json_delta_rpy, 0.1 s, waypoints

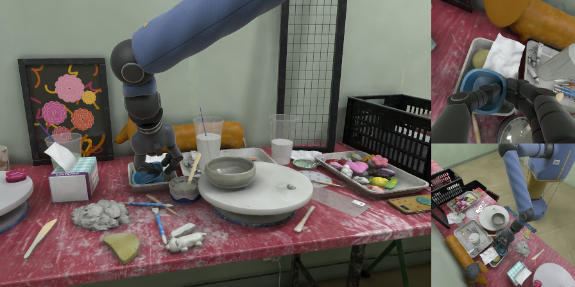R 885 -720 61, 24 -53 -82, -68 -69 25, 8, tips 0 -17 176, 15 13 178, -15 14 178. Camera 378 -16 409, 41 -86 -31, -90 -43 0

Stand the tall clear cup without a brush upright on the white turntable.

{"arm": {"position": {"x": 0.0, "y": -0.2, "z": 0.5}, "grip": 0.11, "thumb": {"thumb_x": 0.0, "thumb_y": -4.5, "thumb_z": -0.1}, "index": {"index_x": 0.0, "index_y": 5.6, "index_z": 0.0}, "middle": {"middle_x": 0.0, "middle_y": 5.6, "middle_z": 0.0}}}
